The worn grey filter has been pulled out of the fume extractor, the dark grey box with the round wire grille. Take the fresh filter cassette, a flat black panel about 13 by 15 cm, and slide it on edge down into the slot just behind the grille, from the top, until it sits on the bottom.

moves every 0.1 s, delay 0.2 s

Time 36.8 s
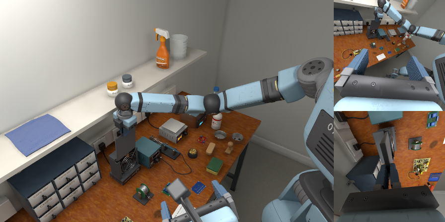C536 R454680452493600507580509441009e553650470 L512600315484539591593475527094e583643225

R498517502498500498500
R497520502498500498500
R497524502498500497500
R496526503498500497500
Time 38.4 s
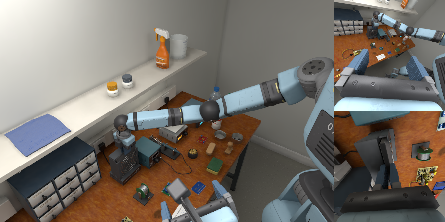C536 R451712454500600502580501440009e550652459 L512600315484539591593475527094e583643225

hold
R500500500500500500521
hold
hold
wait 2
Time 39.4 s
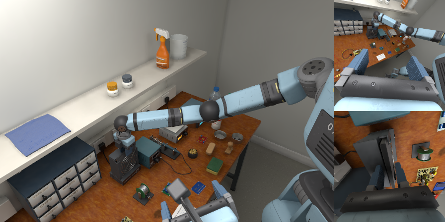C536 R451712454500600502580501440030e550652459 L512600315484539591593475527094e583643225

R505476497502500503500
R509476494505500506516
R514482489508500510500
R519488486510500513512
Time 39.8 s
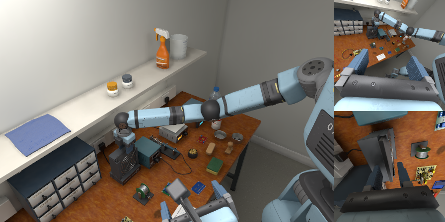C536 R452705453498600503580504440039e553653463 L512601315484539591593474527094e583643225

R520490485510500513500
R519491485510500513511
R519491485510500513500
R519491485510500514511
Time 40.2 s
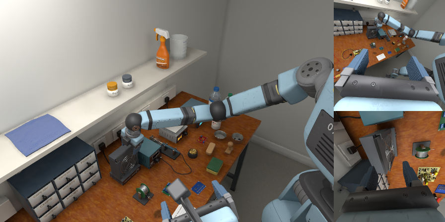C536 R460698448480597517578526442061e564661471 L512600315484539591593475527094e583643225

R519490485510500514500
R519491486510500512508
R517492487509500511500
R512493490506500509500
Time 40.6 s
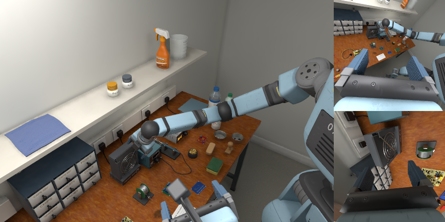C536 R468694441460586531569550448083e573665477 L512600315484539591593475527094e583643225

R507496494504500505500
R504498497503500502500
R502500499501500501500
R500500500
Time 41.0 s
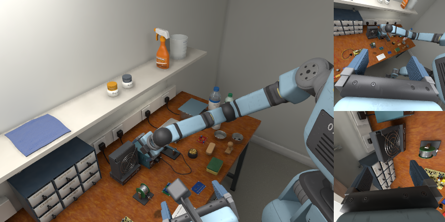C536 R474691437450577539562564454091e576667479 L512600315484539591593475527094e583643225

hold
hold
hold
hold
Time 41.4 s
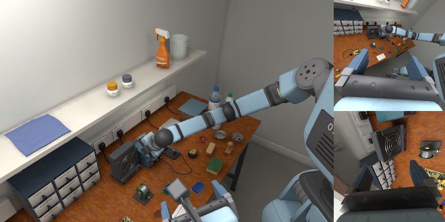C536 R474691437449576540561565455091e577667479 L512600315484539591593475527094e583643225

hold
hold
hold
hold
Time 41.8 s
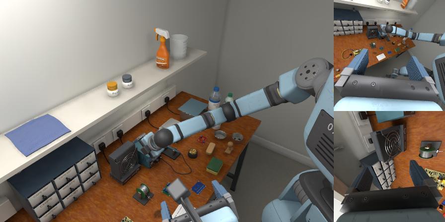C536 R474691437449576540561565455091e577667479 L512600315484539591593475527094e583643225

hold
hold
hold
hold
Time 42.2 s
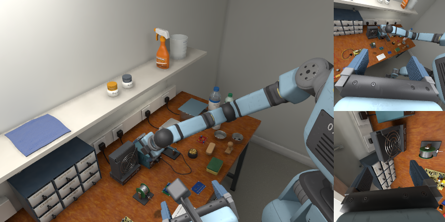C536 R474691437449576540561565455091e577667479 L512600315484539591593475527094e583643225

done
